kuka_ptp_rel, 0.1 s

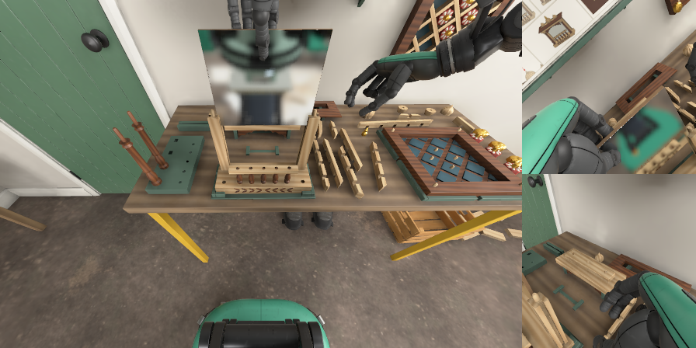R joints 79 68 -50 98 -71 66 -164, 552 -221 210, -19 53 -82, 94 35 0, 28, tips 14 25 124, 24 68 125, 6 68 125, -10 40 66, -22 39 59. L joints 126 30 -78 103 78 -88 64, 515 -6 330, 8 -5 -99, -98 19 -9, 0, tips 15 -39 124, 22 -54 125, 2 -51 125, -13 -49 122, -27 -49 109. Torso joints 167. Base. Head 0 38. Camera 182 0 421, 62 0 -78, 0 -100 0

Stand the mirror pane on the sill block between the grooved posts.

R: GRIP(28.9)
L: PTP_REL {A1 -1.18, A2 0.35, A3 -0.60, A4 1.19, A5 -1.11, A6 0.47, A7 1.08}
